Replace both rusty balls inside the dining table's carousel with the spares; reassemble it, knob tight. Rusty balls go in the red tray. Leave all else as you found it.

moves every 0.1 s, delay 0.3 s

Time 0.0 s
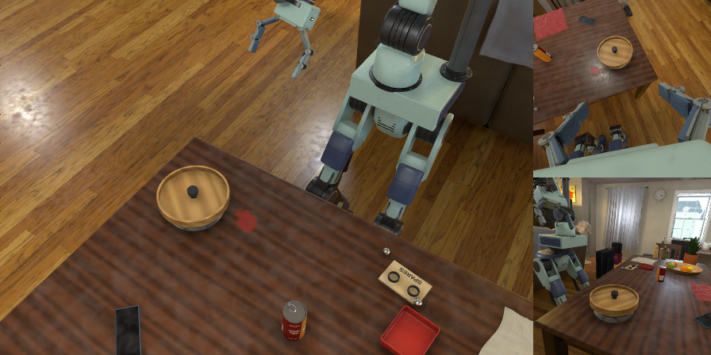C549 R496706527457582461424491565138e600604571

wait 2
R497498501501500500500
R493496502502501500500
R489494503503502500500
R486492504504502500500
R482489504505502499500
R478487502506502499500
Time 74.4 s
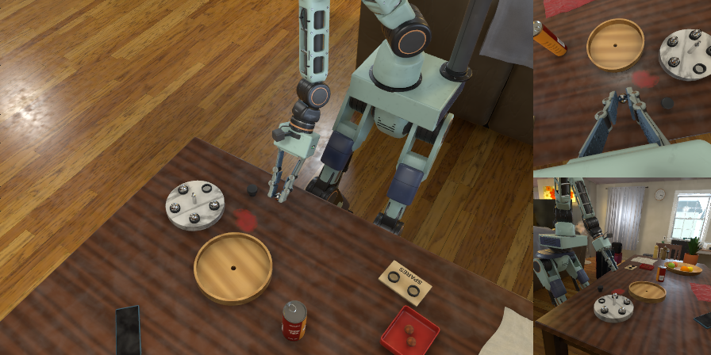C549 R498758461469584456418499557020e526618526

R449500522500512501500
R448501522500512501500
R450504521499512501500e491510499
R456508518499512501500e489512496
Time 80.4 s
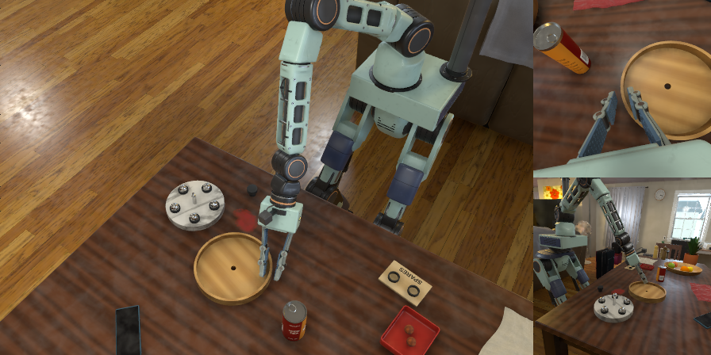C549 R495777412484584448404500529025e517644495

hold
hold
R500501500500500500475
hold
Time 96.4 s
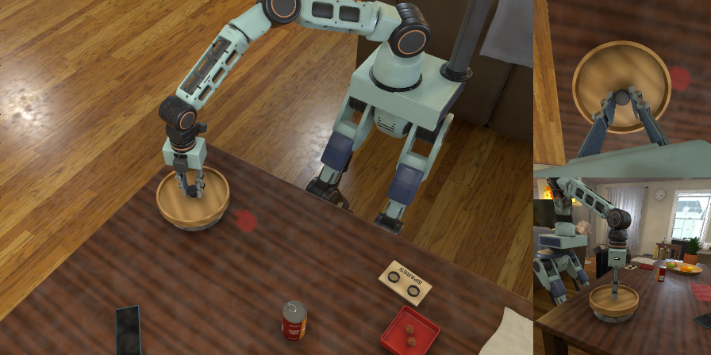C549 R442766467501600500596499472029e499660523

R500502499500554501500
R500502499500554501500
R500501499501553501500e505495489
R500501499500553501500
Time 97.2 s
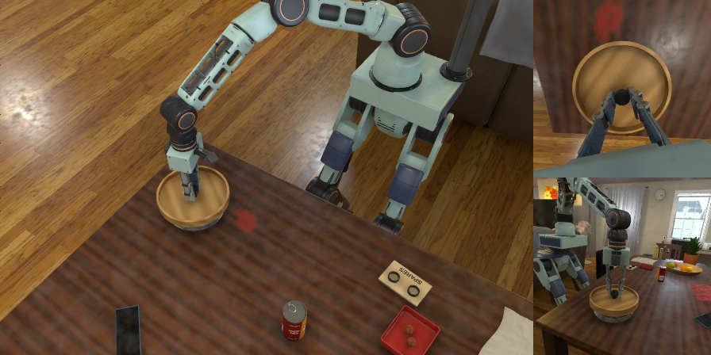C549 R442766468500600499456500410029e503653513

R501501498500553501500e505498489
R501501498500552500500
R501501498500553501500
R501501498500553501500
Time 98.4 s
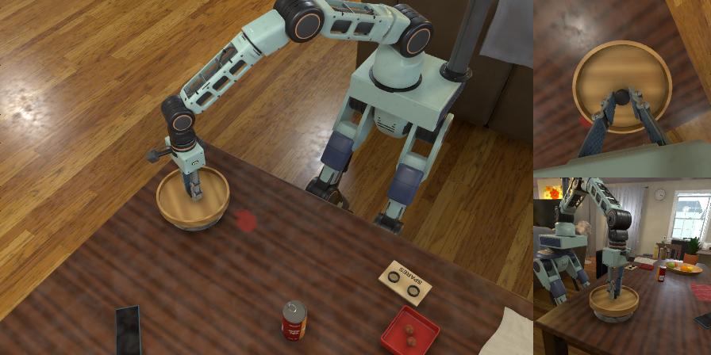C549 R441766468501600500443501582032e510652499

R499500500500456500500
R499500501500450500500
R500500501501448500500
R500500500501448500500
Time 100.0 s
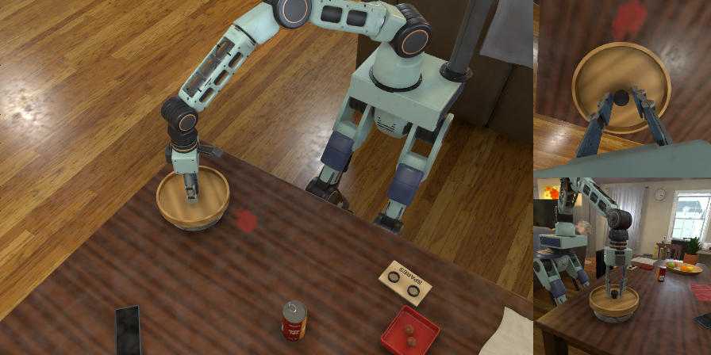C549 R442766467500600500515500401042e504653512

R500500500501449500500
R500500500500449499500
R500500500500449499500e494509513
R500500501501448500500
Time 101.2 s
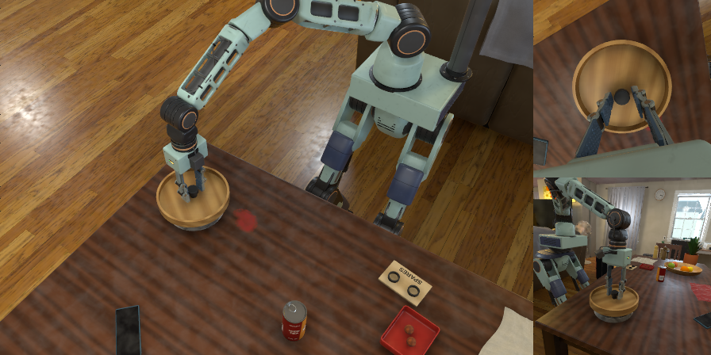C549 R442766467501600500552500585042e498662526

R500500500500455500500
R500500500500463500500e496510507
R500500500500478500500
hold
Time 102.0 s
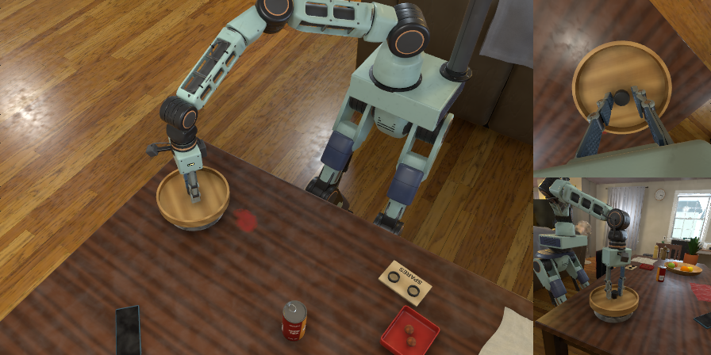C549 R441766467500600499462501593042e496667530

hold
hold
hold
hold
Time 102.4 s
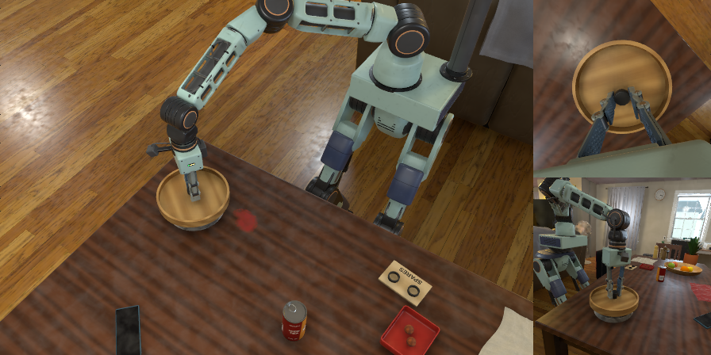C549 R442766467500600499462501592029e496667530

hold
R500501500500513500500
R500501500500527500500
R500501500500539500500
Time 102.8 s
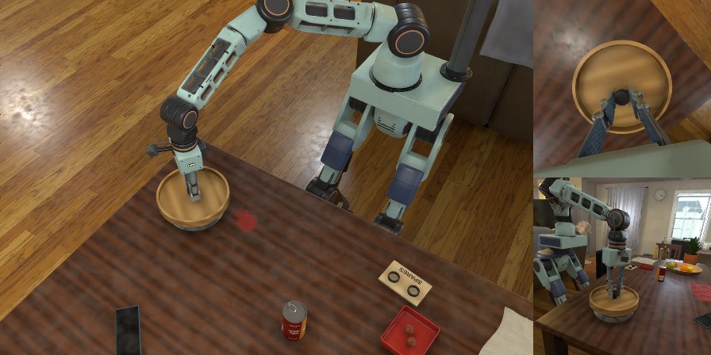C549 R442766467500600499462501593029e496667530

R500501500500548500500e501497495
R500501500500551501500
R500501500500553501500
R500501500499553501500
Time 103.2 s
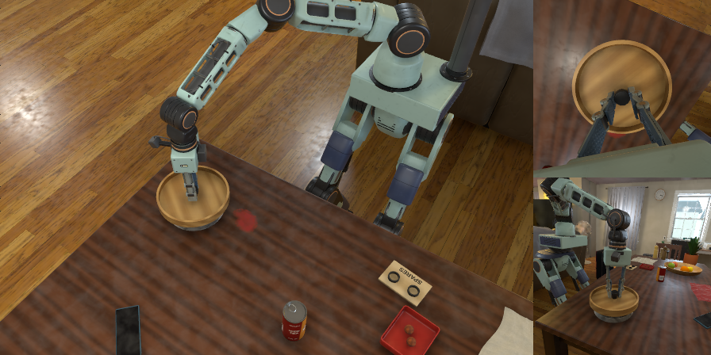C549 R442766467500600500517500599029e497665528

R500501500499554501500
R500501500499554501500
R500501500499553501500e503493495
R500501500500553502500
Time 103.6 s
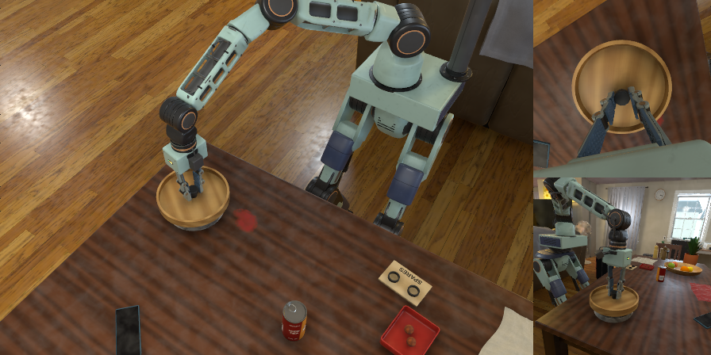C549 R442766467501600500577499564029e498662526

R500501500500552502500
R500501500500553502500
R500501500500553502500e504492493
R500501500500554502500
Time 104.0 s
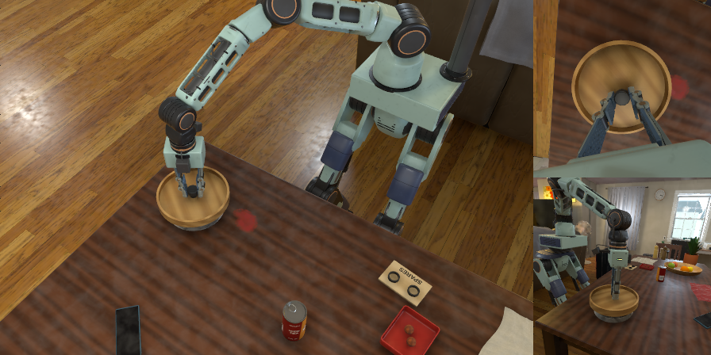C549 R442766467502600500599498488029e499660522

R501501500500553502500
R501501499501553502500
R501501499501553501500
R501501499501554501500
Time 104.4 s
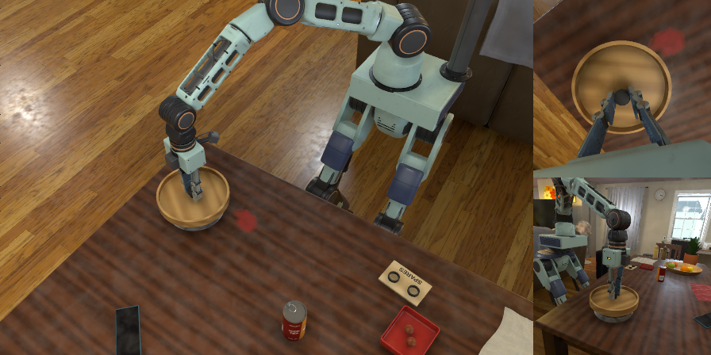C549 R441766468501600499560498420029e501657519

R501500499501553500500e506496488
R501500499501553500500
R501500499501553500500
R501500498500553500500
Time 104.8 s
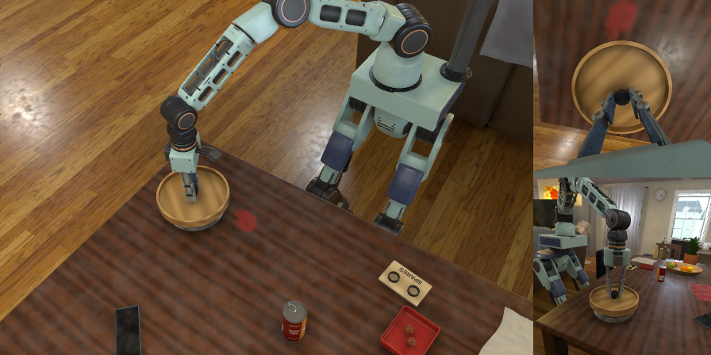C549 R441766468500600499483499401029e503654514

R501500498500553500500
R501500498500552500500e505499489
R501500498500553500500
R501500498500553500500
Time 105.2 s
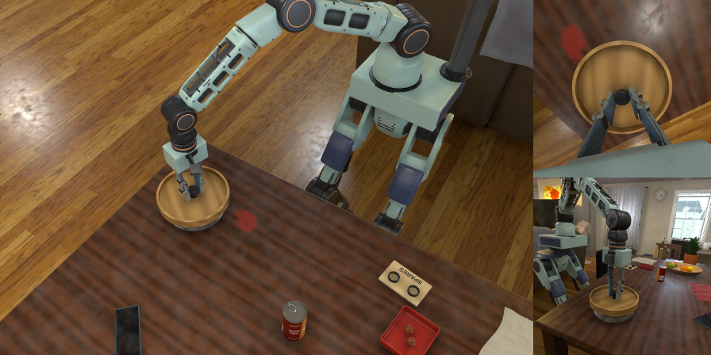C549 R441767468500600500412500453029e506652507

R501500498500553500500
R501500498500553500500
R501500497500552501500e506499489
R501500497500541501500
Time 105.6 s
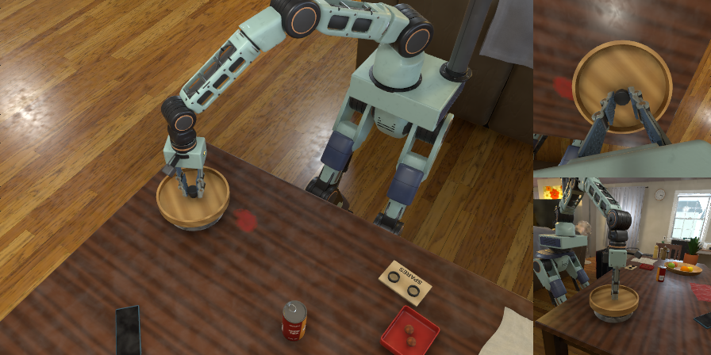C549 R441767468500600500402500521029e508651503

R501500497500528500513
R501499497500514500500e506501490
R501499498500501501500
R500499501500483501500e503498497
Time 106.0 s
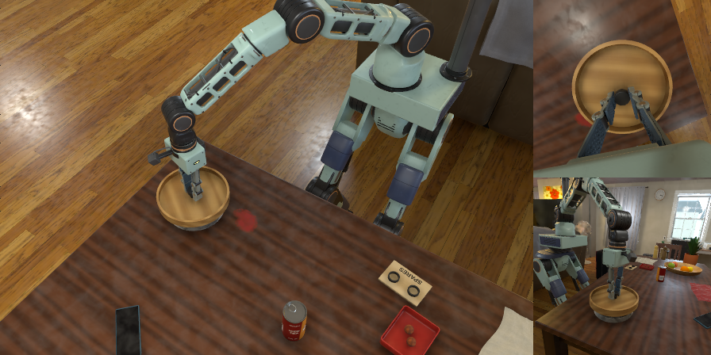C549 R441767468501600500438501578029e510652499

R500499501500466500500
R500500500500456500500
R499500500500450500500
R499500500500449500500
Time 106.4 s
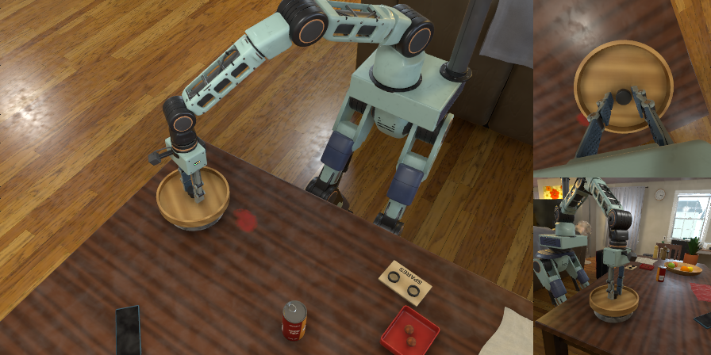C549 R442766468500600500430500572042e512651496

R500500500500449500500
R500500501501449500500
R500500501501449500500e492501514
R500500500500449499500
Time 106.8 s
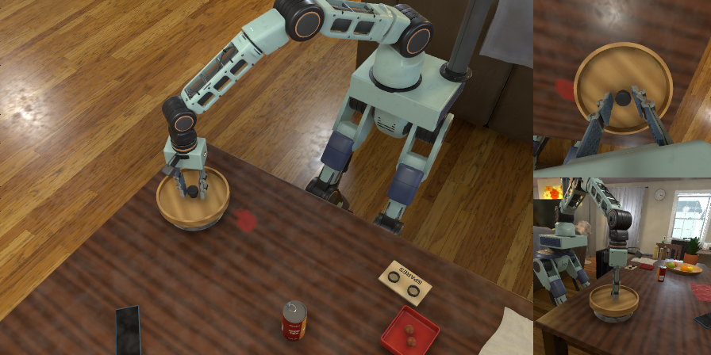C549 R442766467500600500400500505042e510651500

R499500501500449499500
R500501500500449500500
R500501500500450500500
R500500500501449500500
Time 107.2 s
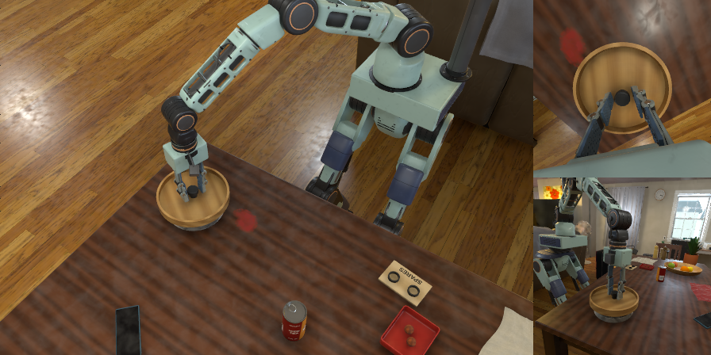C549 R442766467500600500433500425042e506652507

R499500501501448500500
R500500500500448499500
R500500501500449499500e493506514
R500500500501450500500
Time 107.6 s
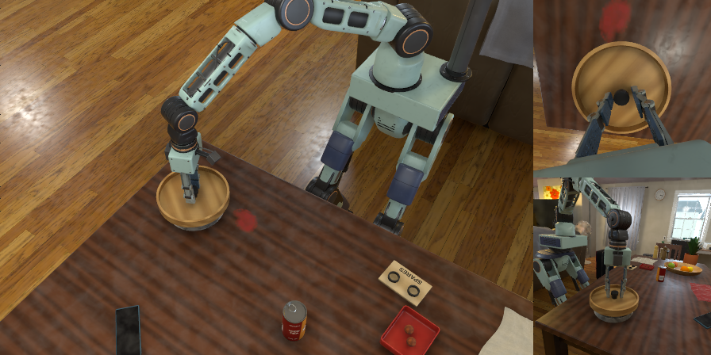C549 R442766467500600500505500400042e504653511

R500501500501449500500
R500501500500449499500
R500500501500450499500e494507512
R500500501500449500500
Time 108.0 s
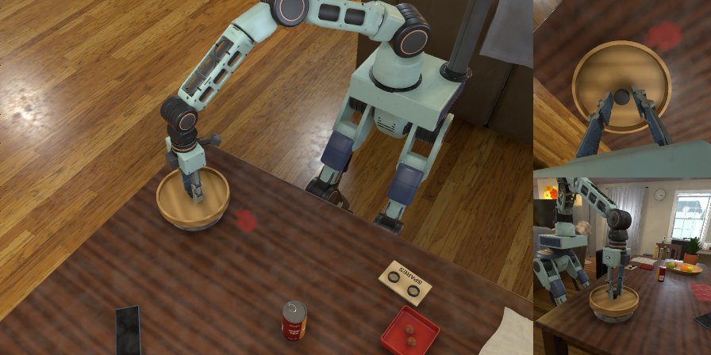C549 R442766467500600500567500426042e503654515

R500500500500449500500
R500500500501449500500
R500500500501449500500
R500501500500449499500e495509510
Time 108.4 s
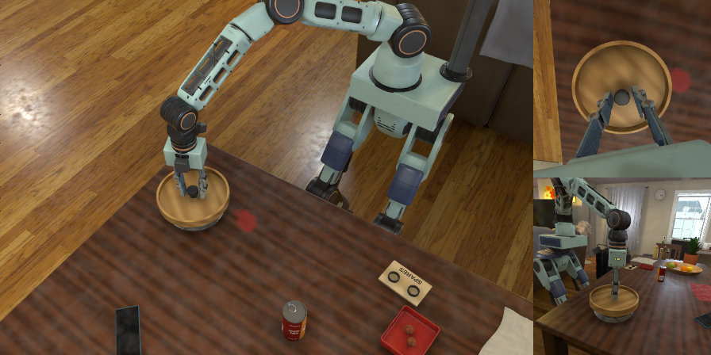C549 R442766468500600500600500495042e500657520

R500501500500448499500
R499500500500449500500
R500500500501449500500e497508508
R500500501501449500500
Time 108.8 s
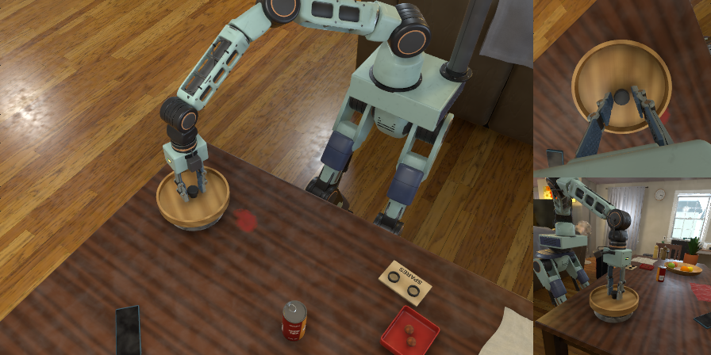C549 R442766468501600500574500567042e499660523

R500500500500450500500
R500501500500455499500e497509507
R500501500500463499500
R500500500500479500500e498506506
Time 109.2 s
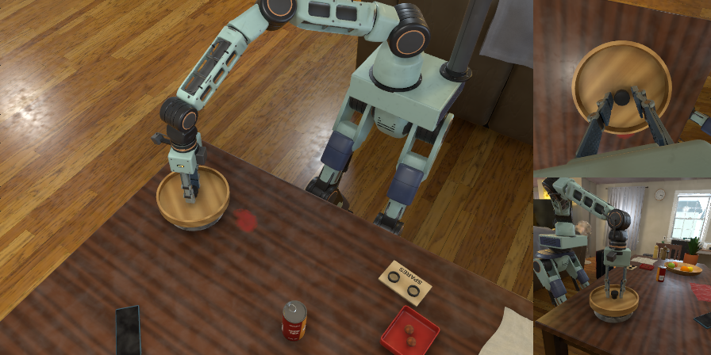C549 R442766468500600500506500600042e497663527

hold
hold
R500500500500500500478
hold
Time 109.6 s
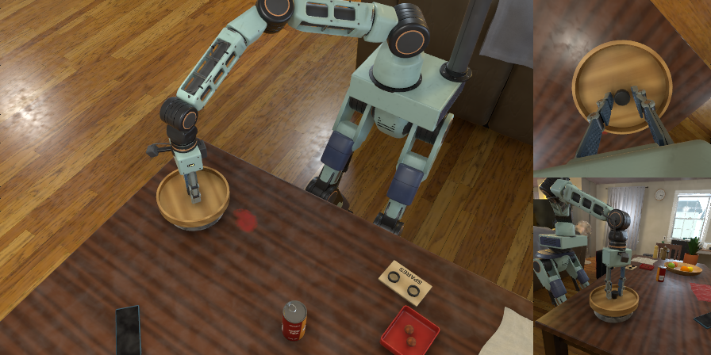C549 R442766467500600500462500593042e496666529

hold
hold
hold
hold
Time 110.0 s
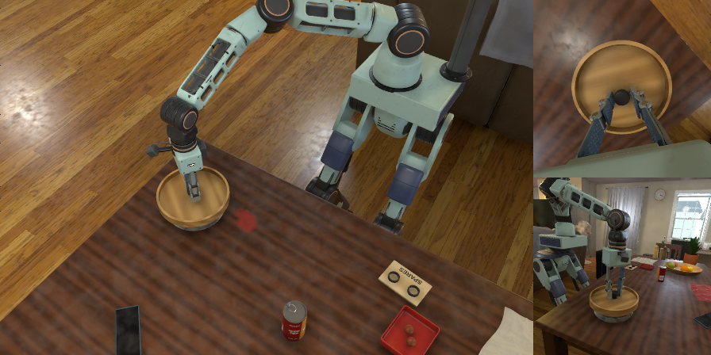C549 R442766467500600500462500593031e496667530

hold
hold
R500500500500512500500
R500500500500526500500
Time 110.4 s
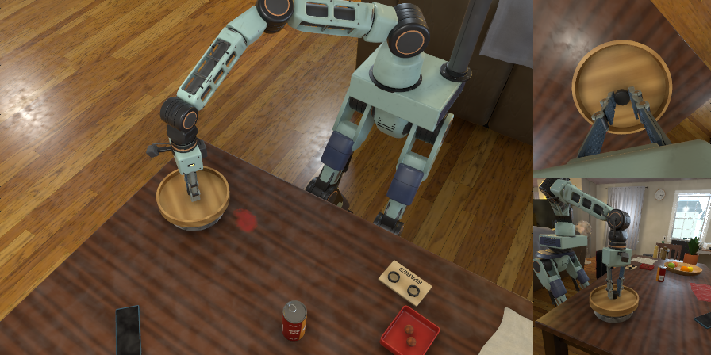C549 R442766467500600500462500593029e496667530

R500500500500538500500
R500500500500547500500
R500500500499550501500
R500500500499551501500e501494495
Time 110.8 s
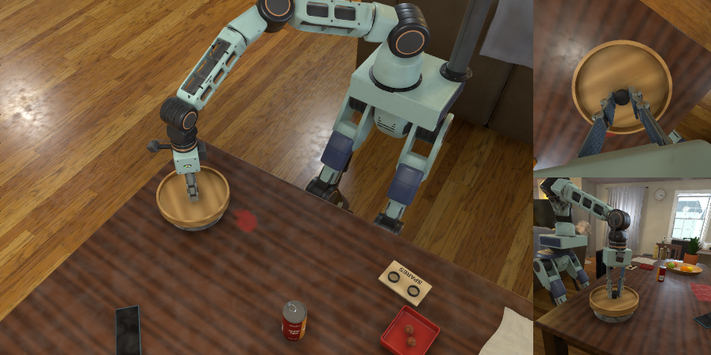C549 R442766467500600500488500599029e496666529

R500500500499552501500
R500500500499552501500
R500500500499552501500
R500500500499552502500e503491494
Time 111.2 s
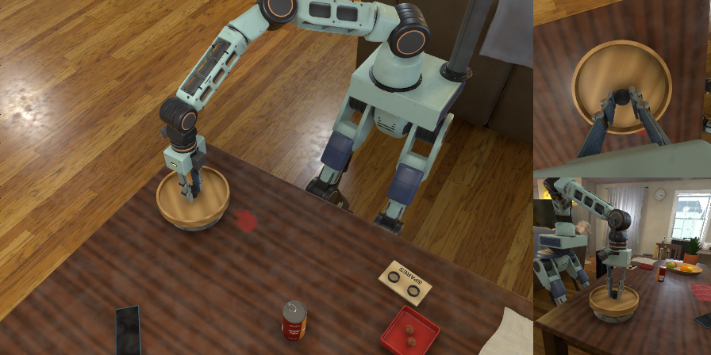C549 R442766467501600500560499580029e497663526

R500501500500551502500
R500502500500552502500
R500503500500551502500
R500504500500551502500
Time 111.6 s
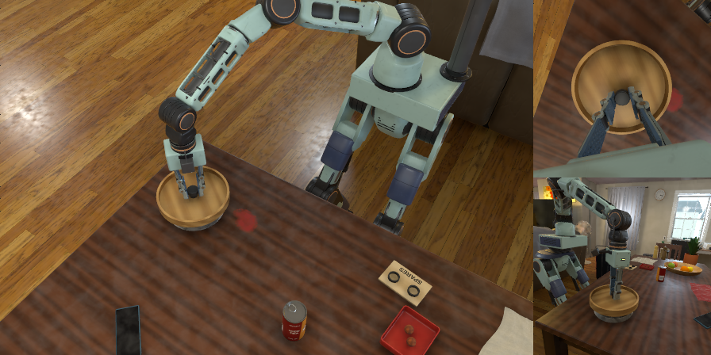C549 R442766467502600500600498504029e499660522

R500504499500551502500e504494492
R500505499501551502500e505494492
R501506499501551502500e505494489
R501507499501551502500
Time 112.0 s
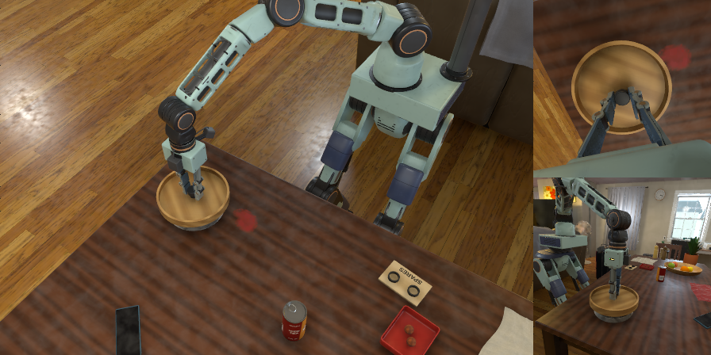C549 R442767468502600499573498432029e501657518

R501507499501551501500
R501508499501551500500
R501509499501551500500
R501510499501552500500
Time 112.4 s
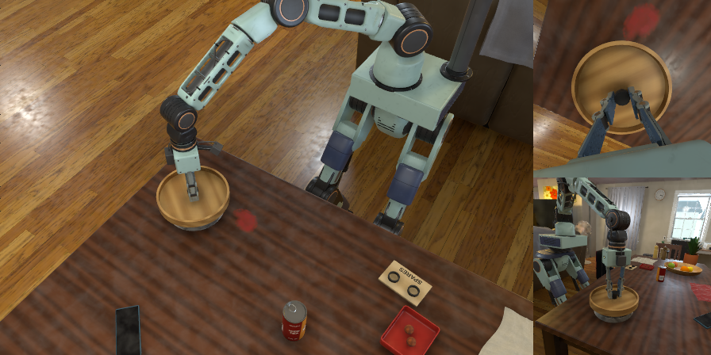C549 R442767468501600499513498401029e502655515

R501511498501551500500
R501511498501550500500e503504488
R501512498500547500500
R501512498500542500500
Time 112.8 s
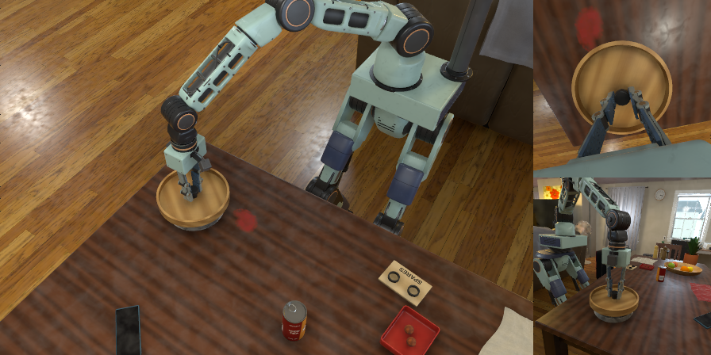C549 R441767468500600499439499420029e505653509

R501512498500537500500
R501512498500530500500
R501512498500524500500
R501512498500517500500
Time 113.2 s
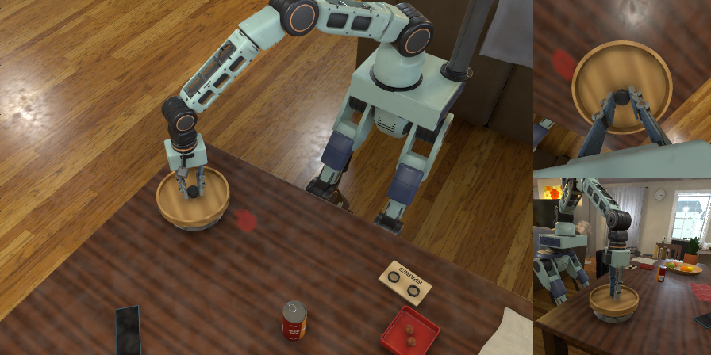C549 R441767468500600500403500477029e507652505

R501512498500509500500
hold
hold
R501512498500507500500
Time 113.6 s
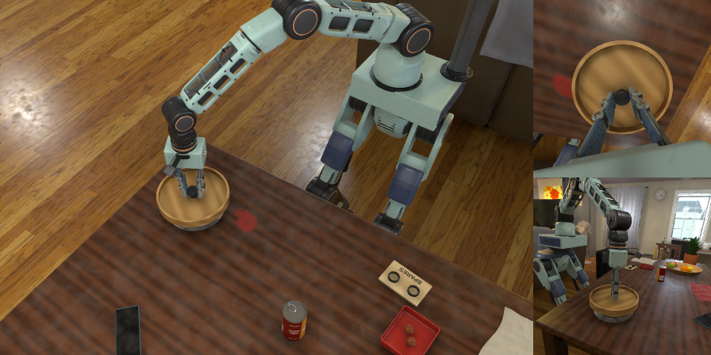C549 R441767468500600500401500510029e508652502

R501512498500514500500
R501512498500515500500
R501512498500514500500
R501512498500509500500
